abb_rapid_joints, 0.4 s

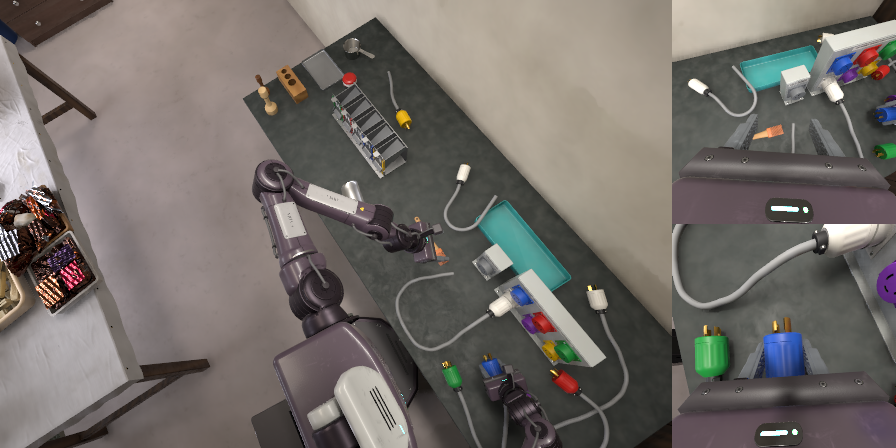R joints 15 41 -39 87 -58 -17 15, 425 -143 63, 9 49 -86, 99 -16 1, 49. L joints 57 89 -85 134 -24 -28 92, 445 244 279, 63 -23 -75, -34 -94 0, 74. Torso joints 899. Base. Camera 170 75 1393, 2 33 -94, 89 -44 -13
T_ROB_R: MoveAbsJ [15.4,40.8,-39.1,86.6,-58.2,-17.3,15.1], vmax, fine, tool0;
T_ROB_R: g_MoveTo 48.7;
T_ROB_L: MoveAbsJ [57.3,89.4,-85.4,133.9,-24.0,-28.1,91.8], vmax, fine, tool0;
T_ROB_L: g_MoveTo 73.8;
Set_torso [898.8];
Set_base [0.0,0.0,0.0];

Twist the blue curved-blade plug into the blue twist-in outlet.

T_ROB_R: MoveAbsJ [12.2,45.7,-33.7,105.6,-58.9,-26.5,32.3], vmax, fine, tool0;
T_ROB_R: g_MoveTo 38.8;
Set_base [0.0,0.1,0.0];
